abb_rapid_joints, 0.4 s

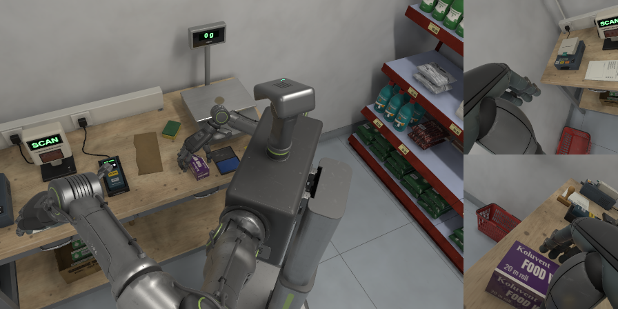R joints -3 31 126 65 -82 -26, 422 -264 939, -2 19 -98, 60 79 14, 109, tips 18 -8 148, 26 119 149, 4 118 149, -15 119 145, -33 118 125. L joints 22 136 124 119 -54 37, 443 407 1455, 0 0 -100, -100 0 0, 114, tips 18 13 147, 25 -124 148, 5 -124 149, -15 -125 145, -33 -123 122. Torso joints 852. Camera -30 691 2230, 19 -63 -76, -94 -35 5
T_ROB_R: MoveAbsJ [-2.7,31.3,126.3,64.9,-81.6,-25.7], vmax, fine, tool0;
T_ROB_R: g_MoveTo 108.6;
T_ROB_R: Set_thumb [18.1,-8.0,147.8];
T_ROB_R: Set_index [25.5,118.6,149.3];
T_ROB_R: Set_middle [4.4,118.3,149.2];
T_ROB_R: Set_ring [-15.2,118.9,144.8];
T_ROB_R: Set_little [-32.9,117.6,125.3];
T_ROB_L: MoveAbsJ [22.2,135.6,123.8,118.9,-54.1,37.0], vmax, fine, tool0;
T_ROB_L: g_MoveTo 114.2;
T_ROB_L: Set_thumb [17.9,12.6,147.0];
T_ROB_L: Set_index [25.1,-124.1,148.4];
T_ROB_L: Set_middle [4.8,-124.5,149.1];
T_ROB_L: Set_ring [-14.9,-125.2,144.7];
T_ROB_L: Set_little [-33.4,-122.9,122.4];
Set_torso [852.2];

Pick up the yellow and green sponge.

T_ROB_R: g_MoveTo 114.2;
T_ROB_R: Set_thumb [18.2,-10.9,147.9];
T_ROB_R: Set_index [25.5,123.0,149.4];
T_ROB_R: Set_middle [4.5,121.8,149.1];
T_ROB_R: Set_ring [-15.2,123.5,144.7];
T_ROB_R: Set_little [-33.7,121.4,122.7];
